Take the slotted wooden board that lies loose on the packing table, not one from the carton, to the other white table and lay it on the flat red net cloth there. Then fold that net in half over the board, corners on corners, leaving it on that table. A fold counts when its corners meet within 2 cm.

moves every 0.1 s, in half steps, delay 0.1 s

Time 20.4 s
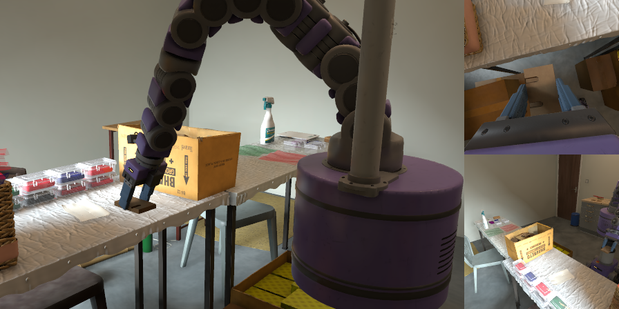C513 R441597543467591526561500579057e478486512

B440462514
R504496501 B442463513
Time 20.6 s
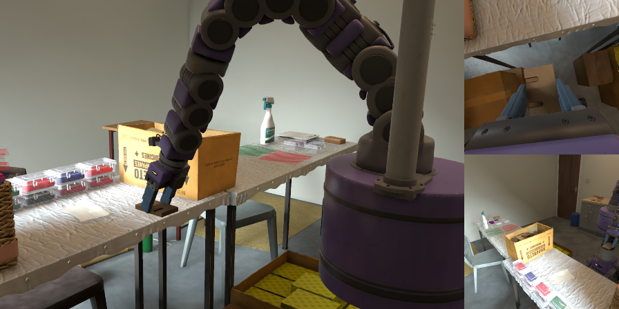C513 R456597539466591525560500580057e493486508

B443464513
B446466512
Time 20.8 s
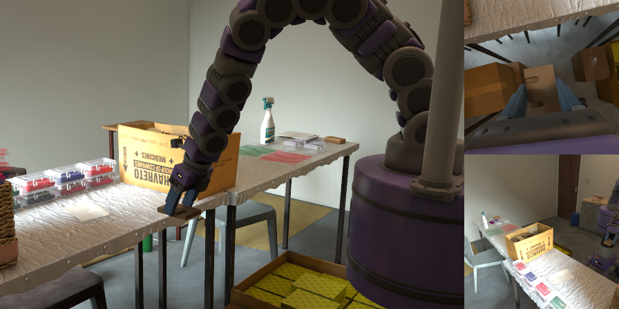C513 R470597535466591524558500581057e508486505

B449468511
B453470510
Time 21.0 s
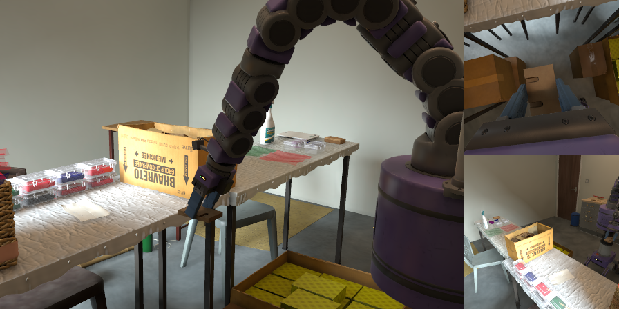C513 R484597531465591524557500582057e522486502

B457473510
B463477509
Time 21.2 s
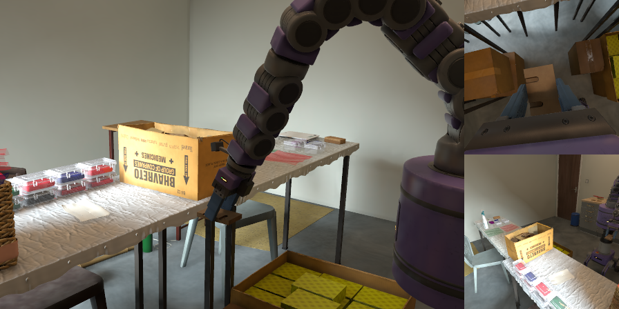C513 R495597529465591523555500583057e535486500

B469480507
B474484505
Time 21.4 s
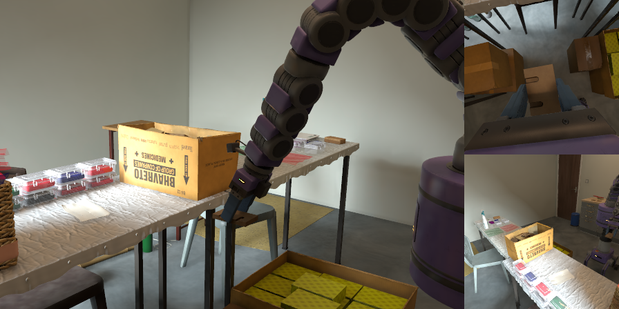C513 R504597526464591523554500584057e544486498

B480488504
B488493503
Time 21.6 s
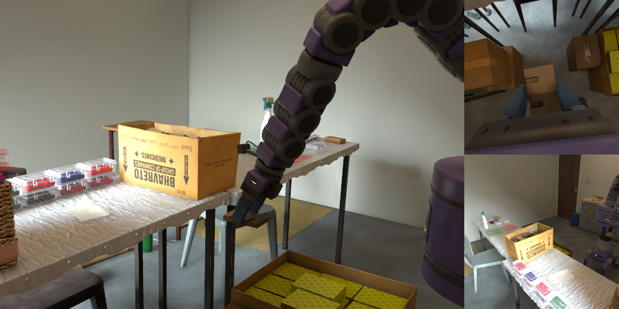C513 R510597525464591522554500584057e551486497

B495497501
B499498500
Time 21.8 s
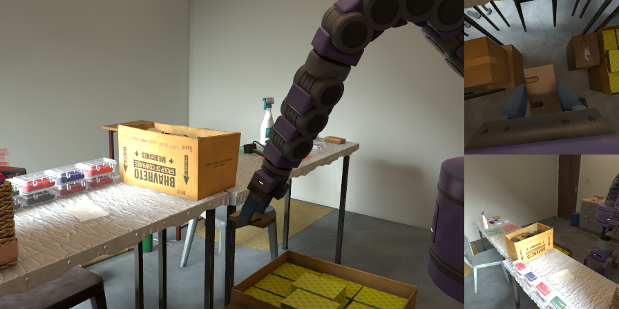C513 R512597525464591522553501585057e555486496

B500495500
B500490500
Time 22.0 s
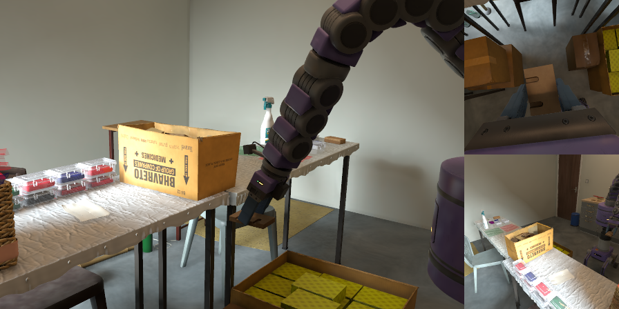C513 R512598525464591522553500585057e555486496

B500484500
B499479501
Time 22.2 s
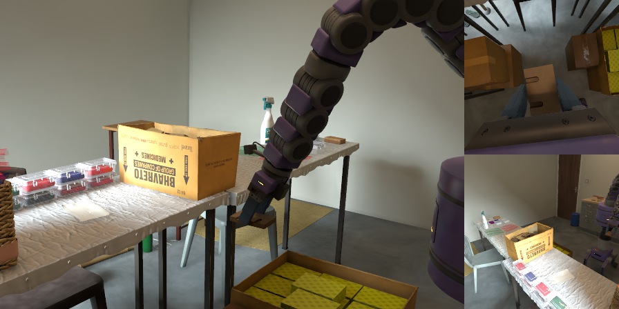C513 R513598526464591523553500585057e556486498

B499475501
B499472500
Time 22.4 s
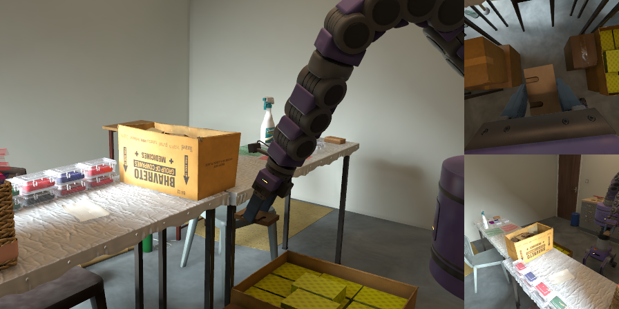C513 R516598530464591522553500585057e559485502

B499468500
B499465500
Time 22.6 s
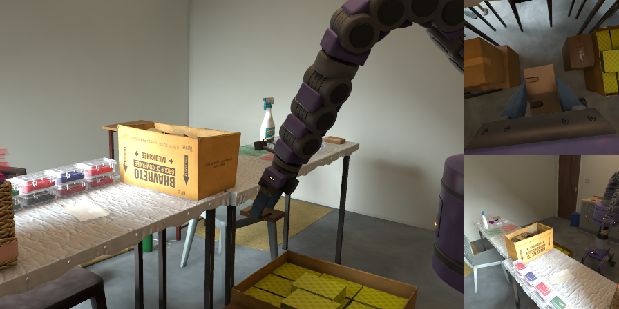C513 R520597536464591522553500585057e563485507

B499461501
B498456501
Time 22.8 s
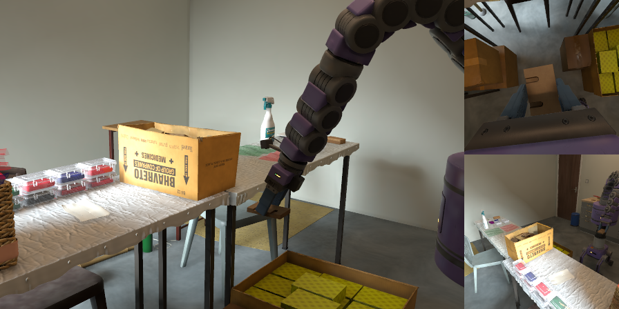C513 R524597543464591522553500585057e567485513

B498452501
B498448500
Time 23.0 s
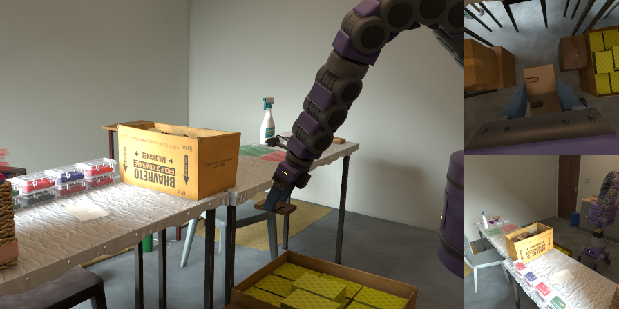C513 R530598550464591522553500585057e572485521

B498446500
B498442501
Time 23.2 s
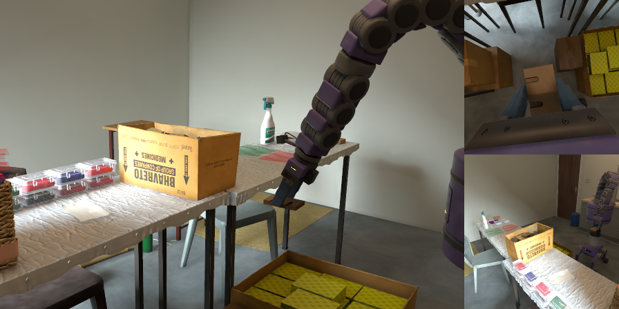C513 R536597560464591522553500585057e578485530

B498440501
B498438501
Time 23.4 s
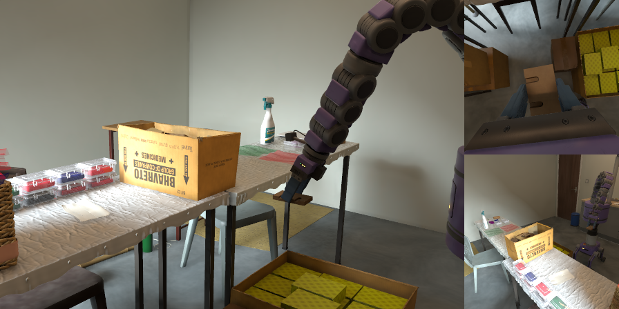C513 R544597570464591522553500585057e585485540

B498434500
B498433500
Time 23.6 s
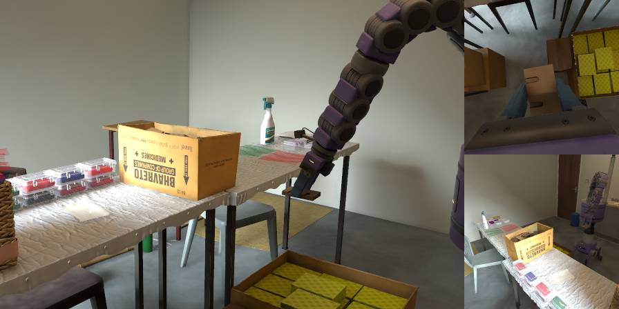C513 R551597582464591522553500585057e593486551

B497431501
B497429501
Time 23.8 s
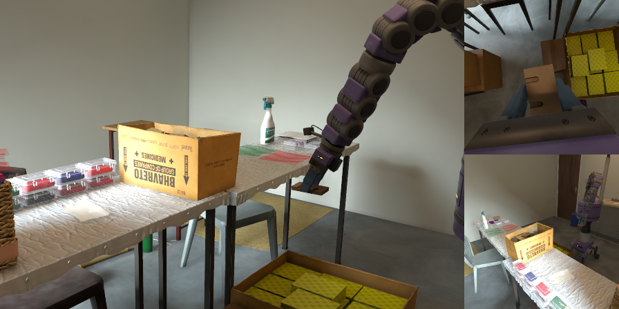C513 R560597594464591522553500585057e601486564

B497427501
B498427501
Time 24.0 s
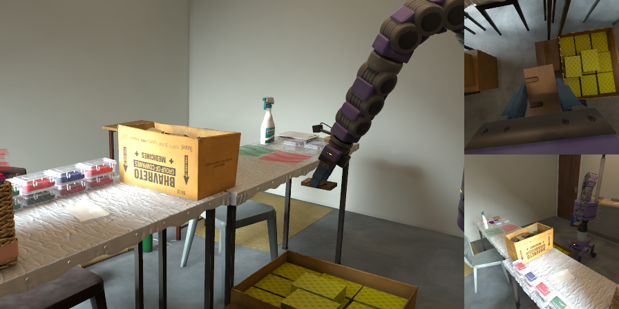C513 R569597607464591522553500585057e610486576

B498426501
B497426501
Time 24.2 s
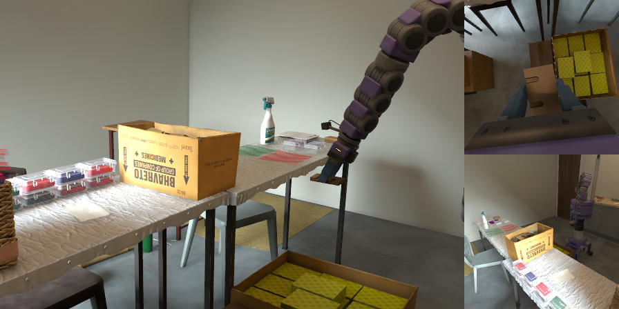C513 R578597620464591522553500585057e619486589

B497425501
B498426501
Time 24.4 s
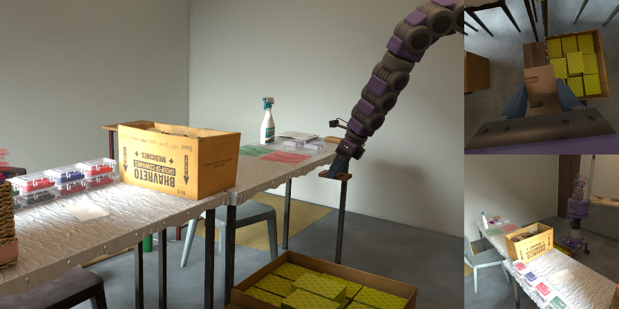C513 R587597634464591522553500585057e628486603

B498425501
B497426501
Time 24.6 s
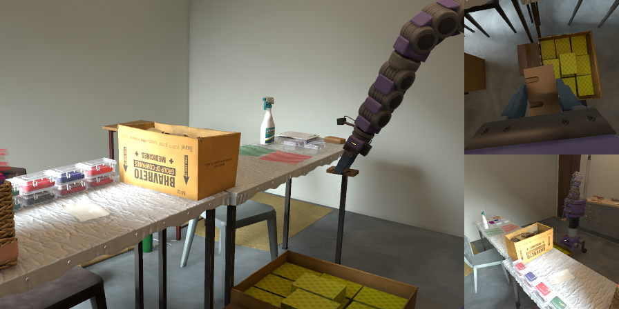C513 R595597647464591522552500585057e637486616

B497427500
B497428500
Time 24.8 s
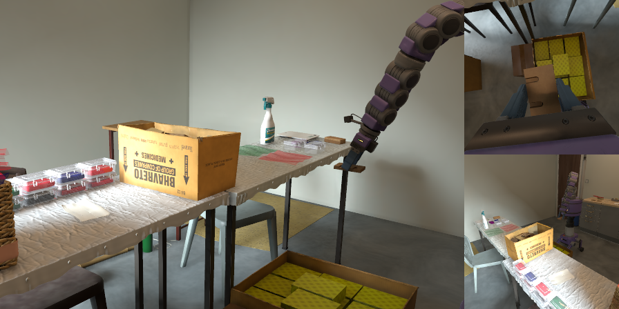C513 R605597661464591522552500585057e646486630

B498430501
B498431501
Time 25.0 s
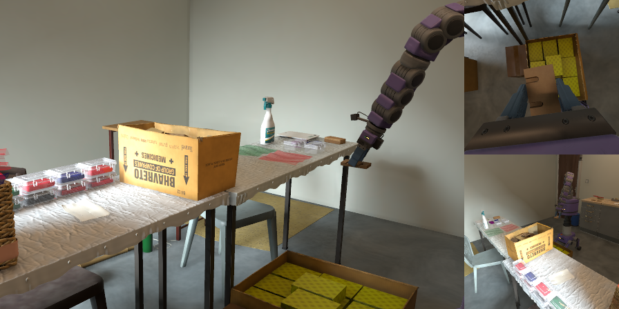C513 R613597674464591522552500585057e655486643

B498433501
B497434501
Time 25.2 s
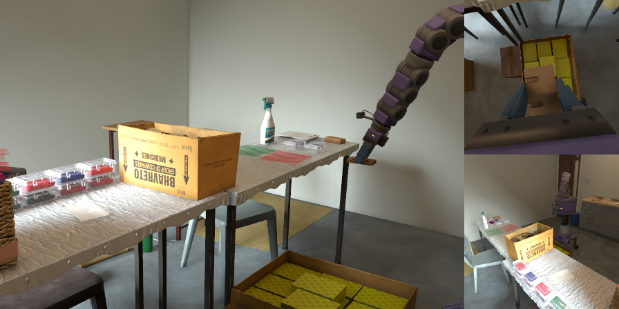C513 R621597686464591522552500585057e663486655

B497437501
B498440500
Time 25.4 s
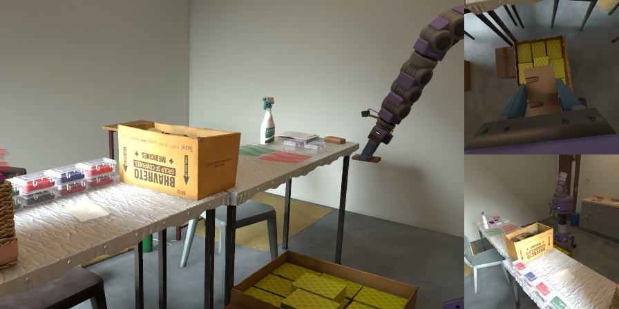C513 R629597697464591522552500585057e671486667

B498443500
B498446501
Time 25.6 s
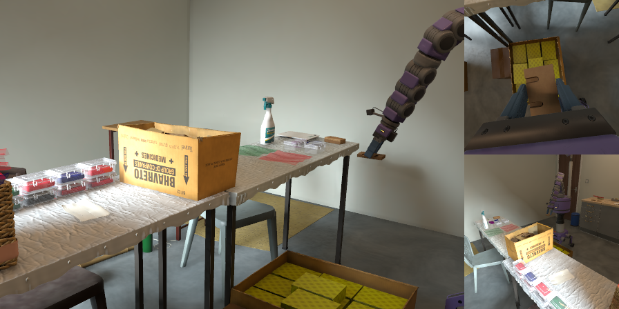C513 R636597708464591522552500585057e678486678

B498449501
B499453501
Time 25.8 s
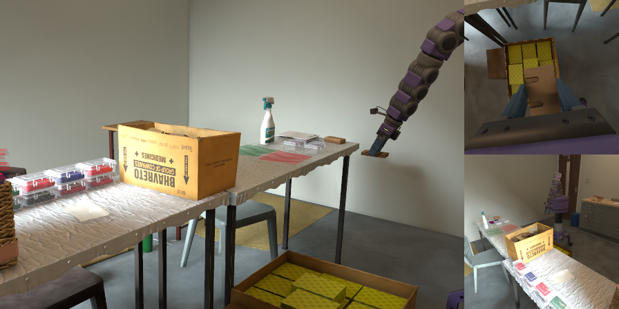C513 R643597718464591522552500586057e685486688

B499457500
B499460500
